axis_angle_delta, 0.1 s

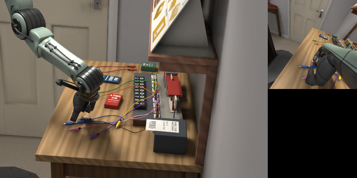R 392 -266 44, -27 8 -96, 27 96 0, 21, tips 22 28 129, 23 85 130, 7 52 89, -13 48 79. Camera 402 -1720 866, 12 89 -44, 99 -11 5

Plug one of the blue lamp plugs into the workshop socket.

position: -0.3 0.1 -0.6; gripper: 1.8; thumb: 0.0 0.3 0.0; index: 0.0 -0.4 0.0; middle: 0.0 0.0 0.0; ring: 0.0 0.0 0.0
